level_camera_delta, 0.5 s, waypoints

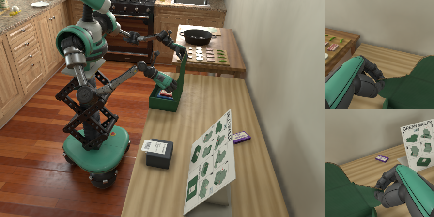R 100 722 1266, 51 71 49, 70 -1 -71, 0, tips 15 39 123, 21 52 123, 5 54 126, -13 52 122, -27 52 110. L 176 720 1609, 25 71 -66, -94 1 -35, 0, tips 15 -44 122, 21 -56 124, 4 -59 126, -13 -53 122, -27 -55 110. Base. Camera 935, 3 57 82, 100 -5 0

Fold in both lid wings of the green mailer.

R474504531501541499500t501510497i500498500m500492496r501496499l500500500 L464506484498458500500t502491497i500506498m501507497r500501500l500499500 B500500500
